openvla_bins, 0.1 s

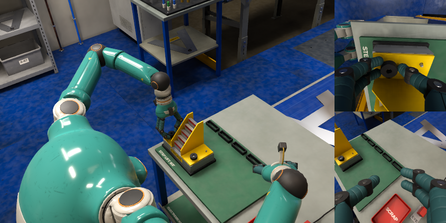R 307 161 989, 15 -1 99, 99 1 -15, 34, tips 0 -26 145, 12 25 146, -12 26 146. L 17 84 1382, 18 83 52, 84 -41 36, 24, tips 0 21 146, 12 -19 146, -12 -22 146. Base. Camera 1038, -8 -76 -64

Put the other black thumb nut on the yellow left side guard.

128 128 128 128 128 128 69 128 128 128 128 128 128 128 128 128 128 128 128 130 127 129 53 128 128 128 128 127 128 128 128 128 128 128 128
